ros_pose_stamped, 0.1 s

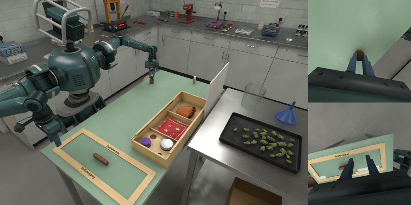R 327 -357 170, 0 0 -100, -100 0 0, 36. L 208 513 61, 12 -23 -97, -86 -51 1, 17. Base. Camera 971 -550 763, -46 66 -59, 82 57 0
right_pose: {position: {x: 0.3267, y: -0.3565, z: 0.1705}, orientation: {x: -0.706, y: 0.708, z: 0.001, w: 0.002}}
right_gripper: {position: 0.0365}
left_pose: {position: {x: 0.2079, y: 0.5128, z: 0.0612}, orientation: {x: 0.861, y: -0.491, z: 0.111, w: 0.070}}
left_gripper: {position: 0.0168}
base: {forward: 0.0000, left: 0.0000, turn_left: 0.000}

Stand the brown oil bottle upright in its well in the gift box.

right_pose: {position: {x: 0.3266, y: -0.3564, z: 0.1704}, orientation: {x: -0.706, y: 0.708, z: 0.001, w: 0.002}}
left_pose: {position: {x: 0.2079, y: 0.5128, z: 0.0702}, orientation: {x: 0.861, y: -0.491, z: 0.111, w: 0.070}}
left_gripper: {position: 0.0088}
